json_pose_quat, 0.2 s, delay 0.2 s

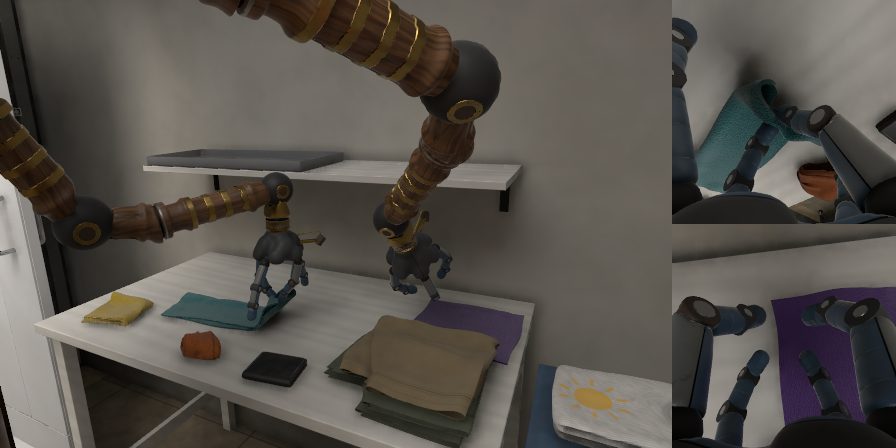R 872 -315 94, 66 -10 -74, -62 -62 -47, 60, tips 0 -40 179, 40 0 179, 0 40 179, -40 0 179. L 669 11 75, 0 3 -100, -3 -100 -3, 4, tips 0 2 177, 115 0 177, 0 -22 177, -115 0 177. Base. Camera -216 -629 545, 85 45 -25, 46 -89 -3
{"right": {"position": [0.872, -0.315, 0.094], "rotation": [0.112, -0.835, 0.419, -0.339], "gripper": 0.060, "thumb": [0.000, -0.040, 0.179], "index": [0.040, 0.000, 0.179], "middle": [0.000, 0.040, 0.179], "ring": [-0.040, 0.000, 0.179]}, "left": {"position": [0.669, 0.011, 0.075], "rotation": [0.017, -1.000, 0.013, 0.000], "gripper": 0.004, "thumb": [0.000, 0.002, 0.177], "index": [0.115, 0.000, 0.177], "middle": [0.000, -0.022, 0.177], "ring": [-0.115, 0.000, 0.177]}, "base": [0.000, 0.000, 0.000]}

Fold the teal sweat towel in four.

{"right": {"thumb": [0.000, -0.039, 0.179], "middle": [0.000, 0.039, 0.179]}, "left": {"position": [0.667, 0.031, 0.105], "rotation": [-0.015, -1.000, 0.002, 0.002], "gripper": 0.000, "thumb": [0.000, -0.009, 0.170], "index": [0.116, 0.000, 0.177], "middle": [0.000, -0.005, 0.168]}}
